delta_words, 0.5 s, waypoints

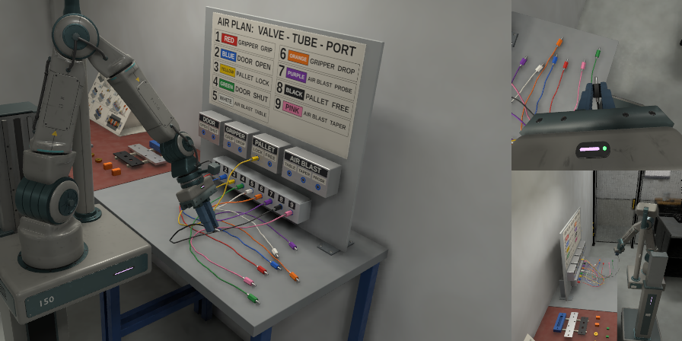R -64 654 1124, 45 87 -21, -43 0 -90, 14. Base. Camera 1686, 3 40 92, 100 -8 0

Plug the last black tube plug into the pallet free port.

R right 34 up 24 away 121 ccw 33 close 14 B500500500
